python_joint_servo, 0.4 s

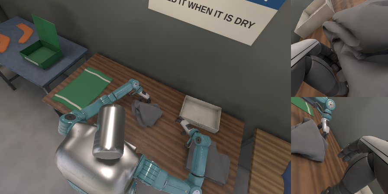R joints 20 55 8 114 92 -70 -29, 471 -302 173, 22 26 -94, 60 72 34, 80, tips 15 0 125, 21 94 126, 4 94 125. L joints 67 2 -33 42 61 -74 -54, 616 43 17, -6 -2 -100, -31 95 0, 36, tips 15 -22 124, 21 -72 125, 4 -73 125. Torso joints 276. Base. Camera -91 -226 1166, 54 20 -81, 47 -88 10
right.servo_j([0.342, 0.959, 0.134, 1.992, 1.598, -1.226, -0.514])
right.gripper.move(0.080)
right.move_thumb(0.015, 0.000, 0.125)
right.move_index(0.021, 0.094, 0.126)
right.move_middle(0.004, 0.094, 0.125)
left.servo_j([1.167, 0.030, -0.580, 0.725, 1.057, -1.295, -0.941])
left.gripper.move(0.036)
left.move_thumb(0.015, -0.022, 0.124)
left.move_index(0.021, -0.072, 0.125)
left.move_middle(0.004, -0.073, 0.125)
torso.move(0.276)
base.move(0.000, 0.000, 0.000)

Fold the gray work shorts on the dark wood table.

right.move_thumb(0.015, -0.001, 0.125)
right.move_index(0.021, 0.095, 0.126)
left.servo_j([1.163, 0.030, -0.579, 0.724, 1.057, -1.291, -0.944])
left.gripper.move(0.000)
left.move_thumb(0.017, -0.051, 0.116)
left.move_index(0.020, -0.054, 0.121)
left.move_middle(0.004, -0.062, 0.122)
